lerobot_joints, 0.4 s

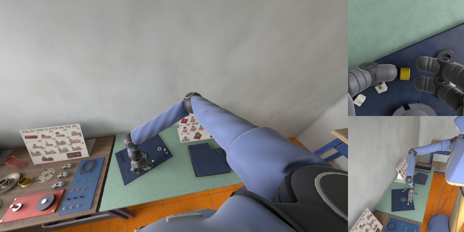R joints 73 8 -115 97 -65 -21 100, 558 101 800, 0 -1 -100, 19 98 0, 24, tips 0 -24 159, 15 23 160, -15 23 160. Torso joints 913. Base. Camera 137 -27 1733, 69 -21 -69, -29 -96 0
{"j1.pos": 72.8, "j2.pos": 8.3, "j3.pos": -114.9, "j4.pos": 97.4, "j5.pos": -65.2, "j6.pos": -20.8, "j7.pos": 99.6, "grip.pos": 16, "thumb_x.pos": 0.0, "thumb_y.pos": -23.7, "thumb_z.pos": 158.6, "index_x.pos": 15.2, "index_y.pos": 22.6, "index_z.pos": 160.0, "middle_x.pos": -15.2, "middle_y.pos": 22.7, "middle_z.pos": 160.1, "t1.pos": 913.1, "forward.pos": 0.0, "left.pos": 0.0, "turn_left.pos": 0.0}

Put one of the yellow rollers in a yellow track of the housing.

{"j1.pos": 72.8, "j2.pos": 8.3, "j3.pos": -114.9, "j4.pos": 97.5, "j5.pos": -65.1, "j6.pos": -20.8, "j7.pos": 99.5, "grip.pos": 10, "thumb_x.pos": 0.0, "thumb_y.pos": -19.7, "thumb_z.pos": 158.6, "index_x.pos": 15.2, "index_y.pos": 17.6, "index_z.pos": 160.0, "middle_x.pos": -15.2, "middle_y.pos": 17.7, "middle_z.pos": 160.1, "t1.pos": 913.0, "forward.pos": 0.0, "left.pos": 0.0, "turn_left.pos": 0.0}
